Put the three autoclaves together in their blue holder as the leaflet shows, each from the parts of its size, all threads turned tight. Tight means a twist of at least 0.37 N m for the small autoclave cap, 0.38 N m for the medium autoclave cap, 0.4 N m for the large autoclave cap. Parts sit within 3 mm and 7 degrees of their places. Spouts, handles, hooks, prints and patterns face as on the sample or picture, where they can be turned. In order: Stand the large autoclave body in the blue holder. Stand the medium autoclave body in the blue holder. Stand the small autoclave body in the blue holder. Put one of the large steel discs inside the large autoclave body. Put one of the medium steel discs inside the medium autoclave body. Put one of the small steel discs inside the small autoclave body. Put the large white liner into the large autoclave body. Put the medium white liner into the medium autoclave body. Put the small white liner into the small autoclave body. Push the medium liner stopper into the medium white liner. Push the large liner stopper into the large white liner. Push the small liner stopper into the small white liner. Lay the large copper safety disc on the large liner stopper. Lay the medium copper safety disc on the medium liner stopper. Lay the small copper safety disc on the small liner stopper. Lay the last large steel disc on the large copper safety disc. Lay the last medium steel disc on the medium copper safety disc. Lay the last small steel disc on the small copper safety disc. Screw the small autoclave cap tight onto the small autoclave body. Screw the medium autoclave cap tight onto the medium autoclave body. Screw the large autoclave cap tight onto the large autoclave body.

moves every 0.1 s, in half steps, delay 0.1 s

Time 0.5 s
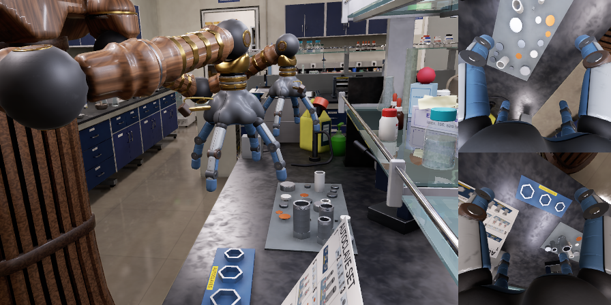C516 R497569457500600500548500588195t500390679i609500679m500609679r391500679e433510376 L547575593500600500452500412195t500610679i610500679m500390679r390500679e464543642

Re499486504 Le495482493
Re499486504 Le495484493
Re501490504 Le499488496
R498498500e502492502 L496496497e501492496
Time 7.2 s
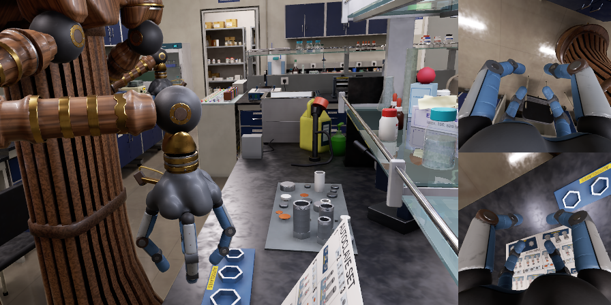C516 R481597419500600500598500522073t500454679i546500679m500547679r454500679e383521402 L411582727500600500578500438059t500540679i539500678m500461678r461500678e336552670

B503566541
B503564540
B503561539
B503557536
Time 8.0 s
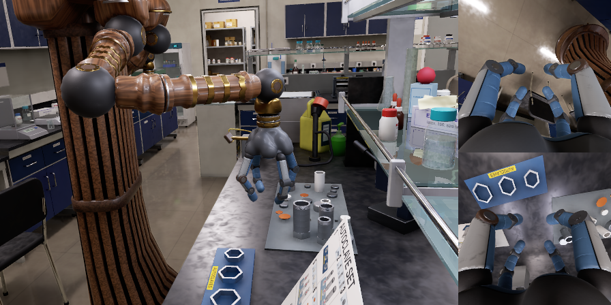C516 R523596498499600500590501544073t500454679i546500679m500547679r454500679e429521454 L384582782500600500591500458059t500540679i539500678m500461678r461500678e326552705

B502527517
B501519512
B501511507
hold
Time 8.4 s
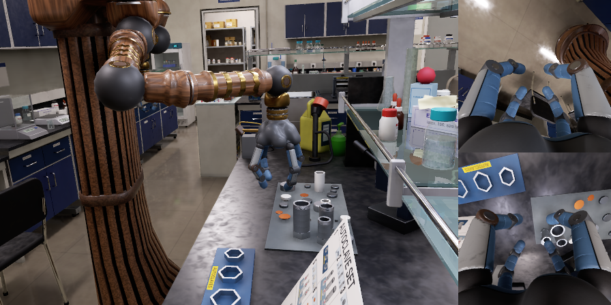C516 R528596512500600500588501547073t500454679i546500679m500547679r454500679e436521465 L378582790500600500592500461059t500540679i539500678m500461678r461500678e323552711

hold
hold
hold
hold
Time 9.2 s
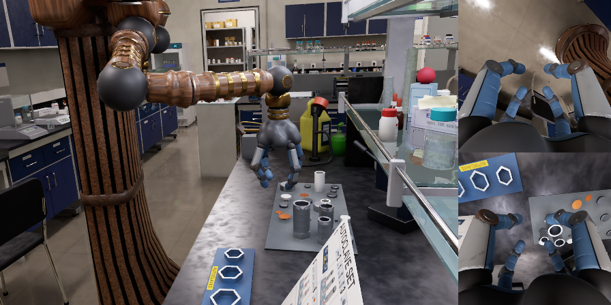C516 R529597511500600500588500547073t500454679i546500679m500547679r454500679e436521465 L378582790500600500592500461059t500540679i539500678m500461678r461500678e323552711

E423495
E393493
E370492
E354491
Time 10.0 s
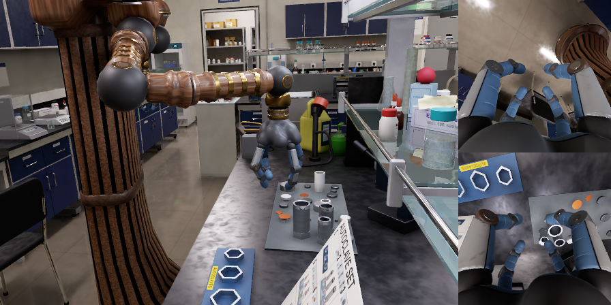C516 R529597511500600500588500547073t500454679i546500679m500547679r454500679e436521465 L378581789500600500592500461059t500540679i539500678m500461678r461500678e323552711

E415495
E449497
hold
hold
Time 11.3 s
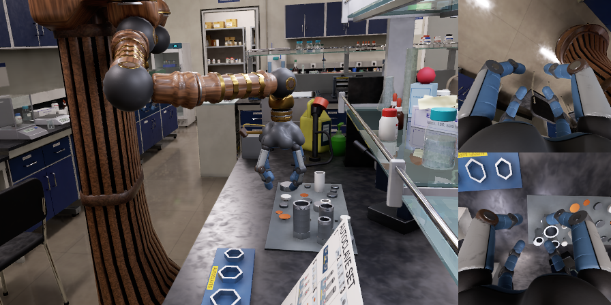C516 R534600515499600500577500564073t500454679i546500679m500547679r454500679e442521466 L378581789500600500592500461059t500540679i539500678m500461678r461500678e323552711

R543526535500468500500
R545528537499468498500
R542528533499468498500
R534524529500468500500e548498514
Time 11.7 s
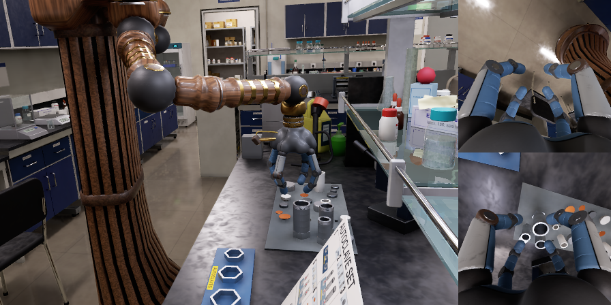C516 R543606522499600500561501579073t500454679i546500679m500547679r454500679e455523469 L378582789500600500592500461059t500540679i539500678m500461678r461500678e323552711

R529520526502470499500
R522516519500476497500
R515516514499482498500
R509512508499490498500
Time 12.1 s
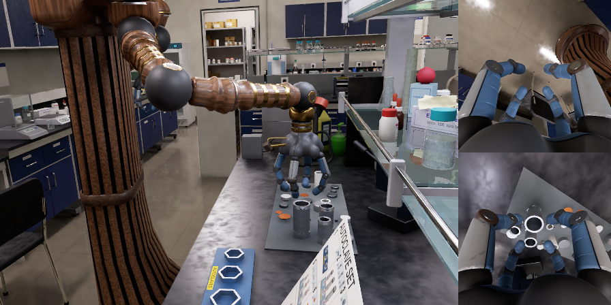C516 R548611526499600500544500590073t500454679i546500679m500547679r454500679e462523472 L378582789500600500592500461059t500540679i539500678m500461678r461500678e323552711

R502508503
hold
hold
hold
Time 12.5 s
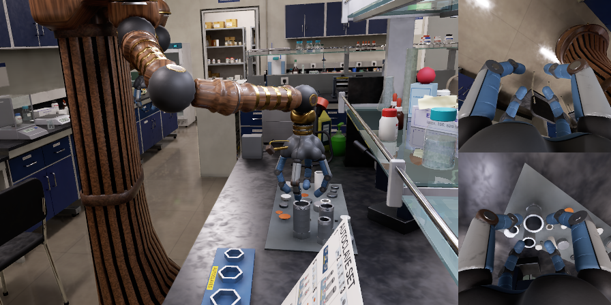C516 R549612526500600500543500590073t500454679i546500679m500547679r454500679e462524472 L378581789500600500592500461059t500540679i539500678m500461678r461500678e323552711

hold
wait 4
R497510500
R496522498
R496536498
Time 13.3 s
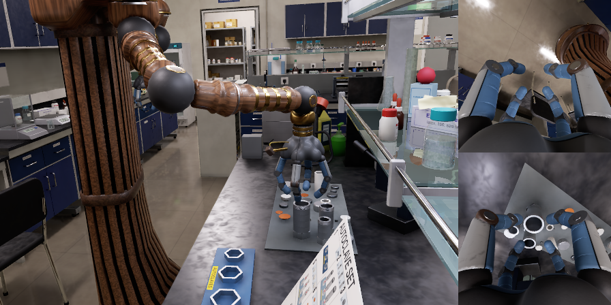C516 R548614526500600500543500590073t500454679i546500679m500547679r454500679e462525472 L378582789500600500592500461059t500540679i539500678m500461678r461500678e323552711

R497544500
R498544501
R498536501
R498526501e501510504
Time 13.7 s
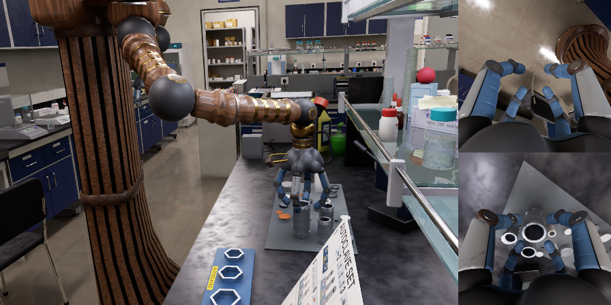C516 R548625526499600500543500590073t500454679i546500679m500547679r454500679e461531474 L378581789500600500592500461059t500540679i539500678m500461678r461500678e323552711

R498514501e501502502
R498504501
hold
hold
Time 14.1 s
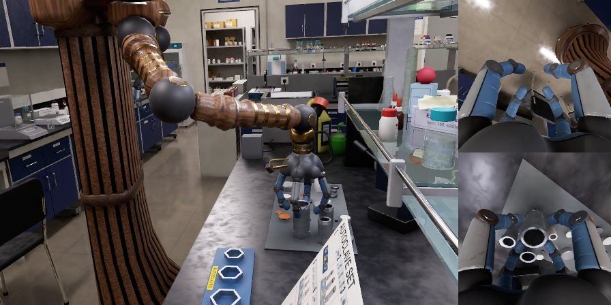C516 R548626526500600500543500590073t500454679i546500679m500547679r454500679e462531475 L378582789500600500592500461059t500540679i539500678m500461678r461500678e323551711

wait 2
Rt500505500i494500500m500495500r506500500
hold
Rt500505500i494500500m500495500r506500500
Rt500504500i494500500m500495500r506500500
Rt500504500i494500500m500495500r506500500
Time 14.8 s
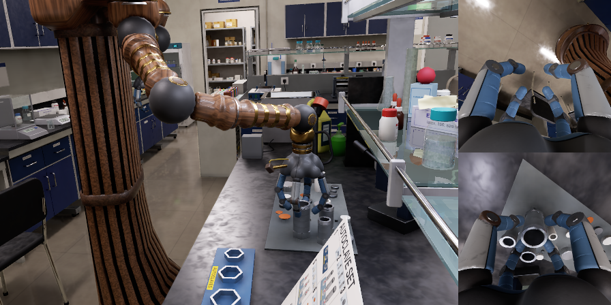C516 R548626526500600500543500590062t500459679i540500679m500541679r460500679e462531475 L378582789500600500592500461059t500540679i539500678m500461678r461500678e323551711

Rt500504500i494500500m500495500r506500500
Rt500504500i494500500m500495500r506500500
Rt500504500i494500499m500495500r501500499
Rt500499500i499500499m500495500
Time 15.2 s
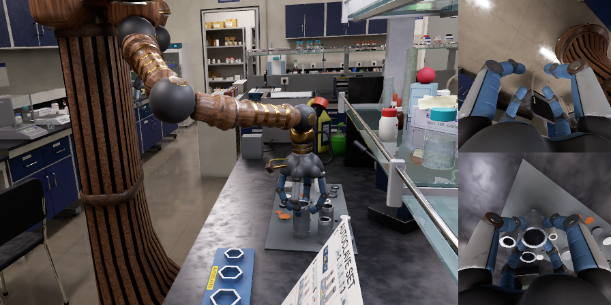C516 R548626526500600500543500590052t500464679i534500680m500535679r465500680e462531474 L378582789500600500592500461059t500540679i539500678m500461678r461500678e323551711

R498500501t500499500m500495500
Rt500507497i489500495m500492496r511500496
Rt500519492i473500487m500476487r527500488
Rt500528486i460500477m500463477r540500478
Rt500529484i458500473m500460474r542500474
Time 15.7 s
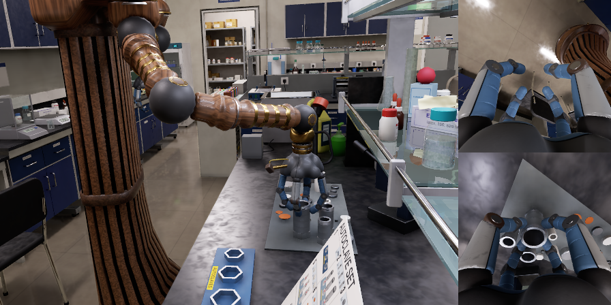C516 R548626526500600500543500590046t500466678i532500678m500532678r466501678e462531475 L378582789500600500592500461059t500540679i539500678m500461678r461500678e323551711

hold
Rr541498475
Rt500527485
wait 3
R499496498500498500500
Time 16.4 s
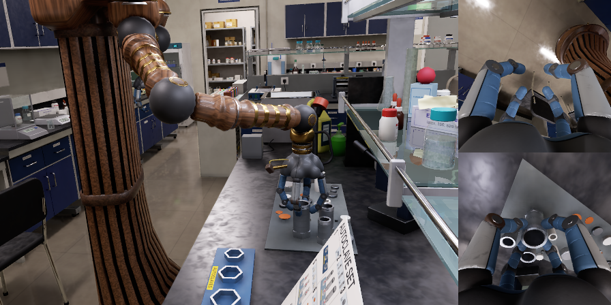C516 R548626526500600500543500590045t500467678i532500678m500532678r467501678e462531475 L378582789500600500592500461059t500540679i539500678m500461678r461500678e323551711

R499494498
R499490498
R497476500
R494462495
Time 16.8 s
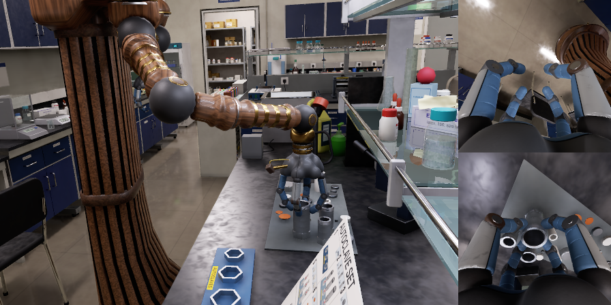C516 R548625525499600500543500590045t500467678i532500678m500532678r467501678e461530474 L378581789500600500592500461059t500540679i539500678m500461678r461500678e323551711

R480460477500496500500i458501474m499461475r541498474
R462460456500492500500
R447470435500488500500
R437484419500484500500e422468469
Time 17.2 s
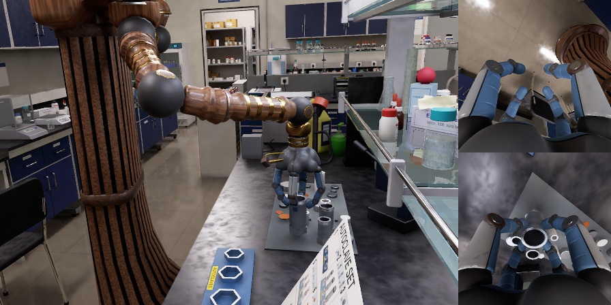C516 R541618516500600500537500593045t500467678i532501678m500532678r467501678e451525469 L378581789500600500592500461059t500540679i539500678m500461678r461500678e323551711

R433492413500482500500e414470472
R433488413500484500500e415468476
R432488416500484500500e416468481
R434488415500482500500e419468485
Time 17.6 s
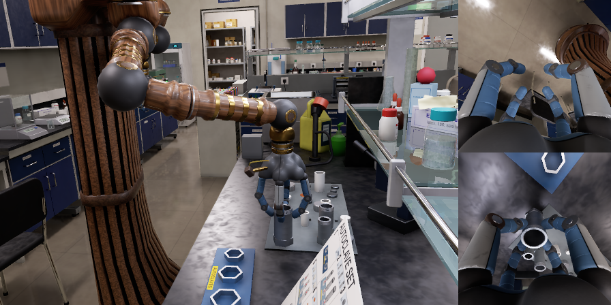C516 R526617496500600500525500597045t500467678i532501678m500532678r467501678e432519464 L378581789500600500592500461059t500540679i539500678m500461678r461500678e323552711

R434490415498482501500e423470490
R433488413498484501500e424472495
R434488415498484501500e428470497
R434490415498484501500e434468499
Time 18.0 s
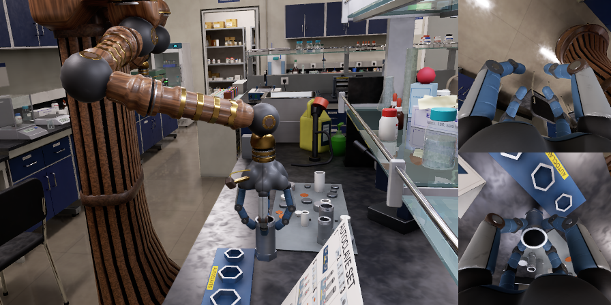C516 R512617476500600500511500599045t500467678i532501678m500532678r467501678e414513462 L378581789500600500592500461059t500540679i539500678m500461678r461500678e323552711

R434490415500484500500e446450498
R435488413500484500500e459426495
R438488417498482501500e476410495
R440488423498482501500e489404496
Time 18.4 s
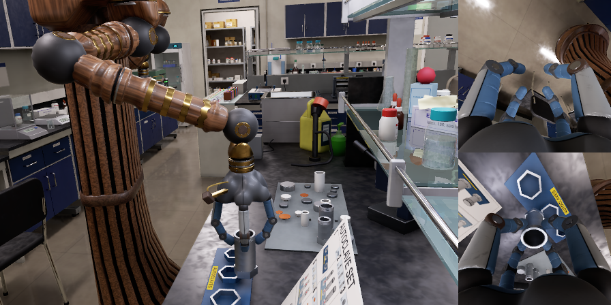C516 R497616457500600500498500600045t500467678i532501678m500532678r467501678e405499462 L377581789500600500592500461059t500540679i539500678m500461678r461500678e323551711

R451490434500488500500e494426499
R463494450500492500500e498450501
R477498470e503472500
R488502487498498501500e500498500
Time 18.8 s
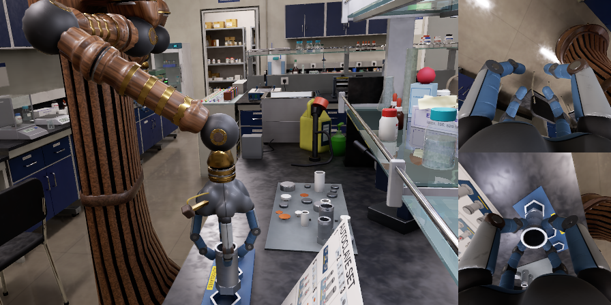C516 R488617445500600501491499600045t500467678i532501678m500532678r467501678e404487461 L378582789500600500592500461059t500540679i539500678m500461678r461500678e323552711

R496498495i458502473m500461476r542498474e500498500
Re500500500
hold
hold
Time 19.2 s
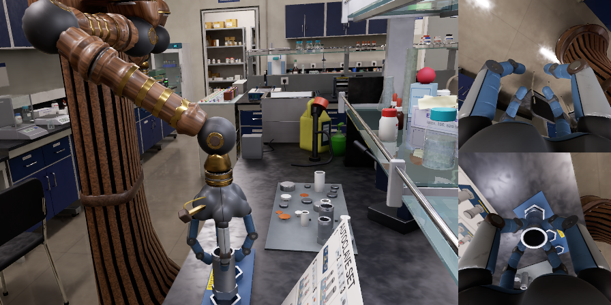C516 R488617444499600500490500600045t500467678i532501678m500532678r467501678e404488461 L378581789500600500592500461059t500540679i539500678m500461678r461500678e323552711

hold
hold
hold
hold
R502492503
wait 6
R500500503500502500500
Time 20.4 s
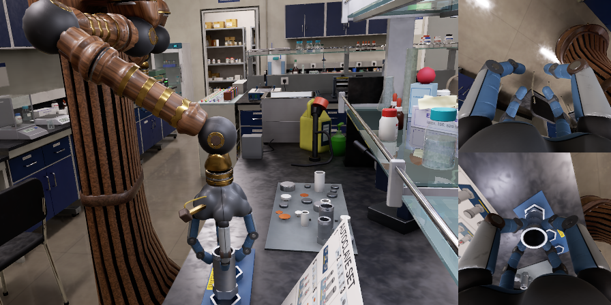C516 R488617444499600500490500600045t500467678i532501678m500532678r467501678e404488461 L378581789500600500592500461059t500540679i539500678m500461678r461500678e323551711

R498504504500504500500
R498506504
R500504503
R500504503e504504499
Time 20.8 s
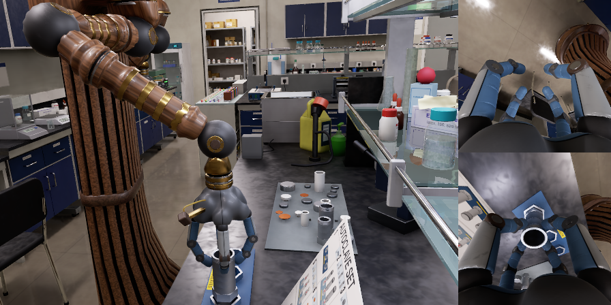C516 R487620445499600500492500600045t500467678i532501678m500532678r467501678e404490461 L378581789500600500592500461059t500540679i539500678m500461678r461500678e323551711

R500506503499500498500e504502499
R500510503
R500512503
R501510502m501461476r542499473
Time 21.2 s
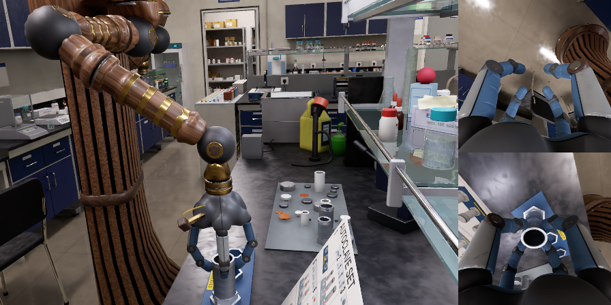C516 R487624445500600500492500600045t500467678i532501678m500532678r467501678e405492461 L378581789500600500592500461059t500540679i539500678m500461678r461500678e323552711

R501504502
R500498503
hold
hold
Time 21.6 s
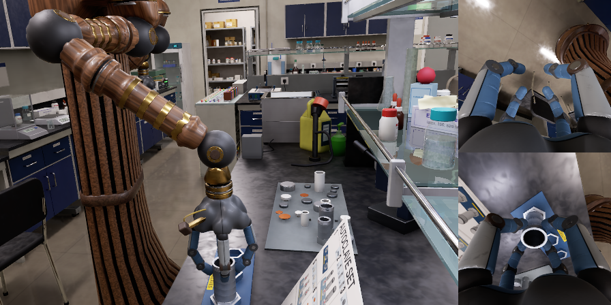C516 R487625445500600500492500600045t500467678i532501678m500532678r467501678e405493461 L377581789500600500592500461059t500540679i539500678m500461678r461500678e323552711

hold
R501494502
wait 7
R500500503t500520490i469502483m501472485r531499483
R500502503500498500500t500506498i490501496m500491497r510500496
Rt500499500i501500500m500501500r499500500
R501502502500498500500t500499500i501500500m500501500r499500500
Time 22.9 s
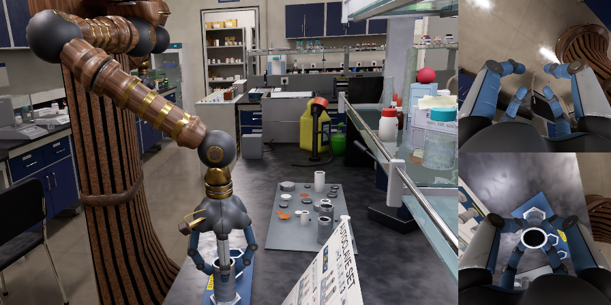C516 R487625445500600500491500600047t500466678i532501679m500533679r466501679e405493461 L377582789500600500592500461059t500540679i539500678m500461678r461500678e323552711

R501502502500498500500t500499500i501500500m500501500r499500500
R500500503500498500500t500498500i502500500m500501500r499500500
R500488503t500493500i508500500m500507500r494500500
R501472502t500487500i514499500m500515500r487499500
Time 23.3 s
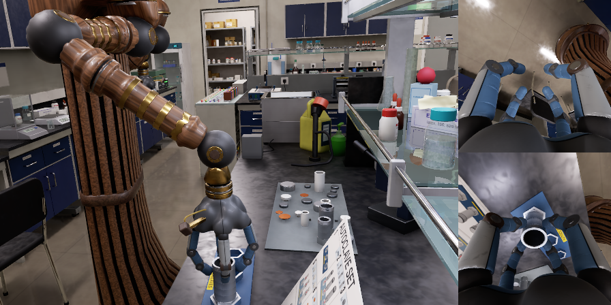C516 R487624445500600500490500599052t500463678i535501679m500535679r463501679e405492461 L377581789500600500592500461059t500540679i539500678m500461678r461500678e323552711

R505452506500498500500t500490500m500512500r489499500
R510442513500496500500t500495500i507499500m500507500r494499500e501454502
R524454525501494502500i502500500
R541472542501492502500
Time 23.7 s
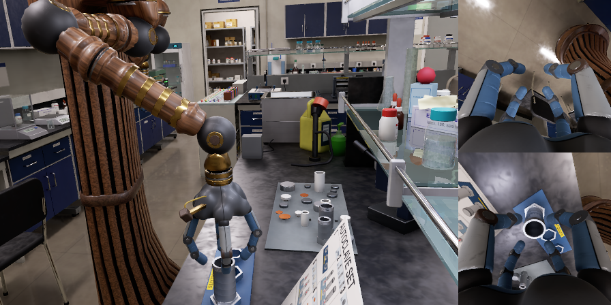C516 R489614446500600500488500599076t500452679i548500679m500548679r452500679e405484461 L377582789500600500592500461059t500540679i539500678m500461678r461500678e323552711

R557488560500492500500
R567498570500492500500
R573502575500490500500e568506494
R573502575500490500500e572504496
